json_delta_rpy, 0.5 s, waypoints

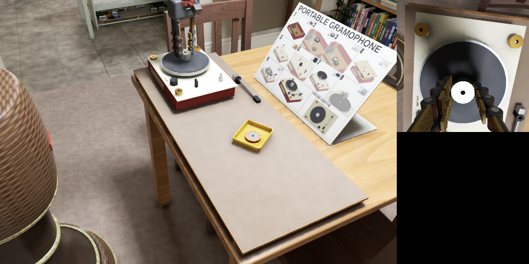R 680 182 145, 0 0 -100, 99 16 0, 35. Base. Camera 294 -766 658, 32 69 -65, 91 -42 0

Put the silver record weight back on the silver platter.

{"arm": {"position": {"x": 0.5, "y": -0.1, "z": -6.7}, "grip": 0.19}}
